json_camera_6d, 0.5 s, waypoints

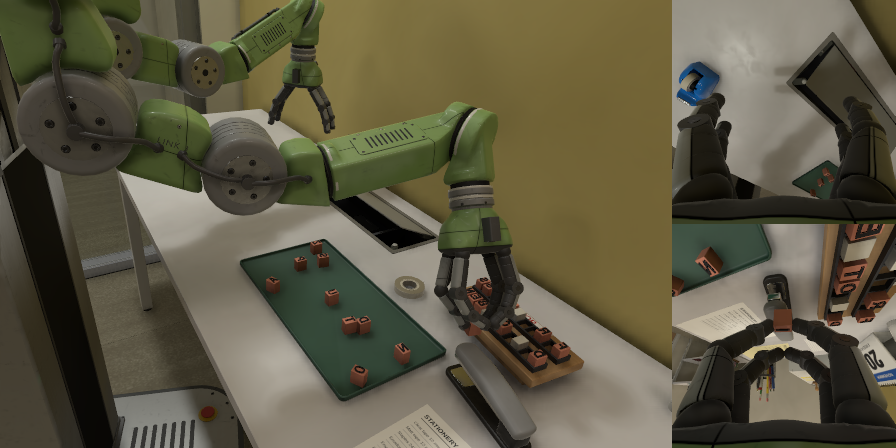R 195 128 627, 7 100 -7, 97 -5 24, 15, tips 18 -16 146, 18 15 146, -18 7 143, -18 -7 143. L -86 -255 1171, -6 88 48, 95 20 -24, 126, tips 18 74 147, 18 -74 147, -18 -74 147, -18 74 147. Base. Camera 504, 6 -88 -48
{"right": {"position": [0.195, 0.128, 0.627], "rotation": [-0.231, 0.082, 0.969, 0.970, -0.051, 0.236], "gripper": 0.015, "thumb": [0.018, -0.016, 0.146], "index": [0.018, 0.015, 0.146], "middle": [-0.018, 0.007, 0.143], "ring": [-0.018, -0.007, 0.143]}, "left": {"position": [-0.086, -0.255, 1.171], "rotation": [0.309, -0.440, 0.843, 0.949, 0.197, -0.245], "gripper": 0.126, "thumb": [0.018, 0.074, 0.147], "index": [0.018, -0.074, 0.147], "middle": [-0.018, -0.074, 0.147], "ring": [-0.018, 0.074, 0.147]}, "base": [0.000, 0.000, 0.000]}

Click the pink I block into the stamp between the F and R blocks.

{"right": {"position": [0.308, 0.135, 0.640], "rotation": [-0.354, 0.093, 0.931, 0.921, -0.136, 0.364], "gripper": 0.001, "thumb": [0.018, -0.010, 0.144], "index": [0.018, 0.006, 0.143], "middle": [-0.018, 0.006, 0.143], "ring": [-0.018, -0.007, 0.143]}, "left": {"position": [-0.087, -0.255, 1.171], "rotation": [0.309, -0.439, 0.844, 0.949, 0.197, -0.245], "gripper": 0.126, "thumb": [0.018, 0.074, 0.147], "index": [0.018, -0.074, 0.147], "middle": [-0.018, -0.074, 0.147], "ring": [-0.018, 0.074, 0.147]}, "base": [0.000, 0.000, 0.000]}
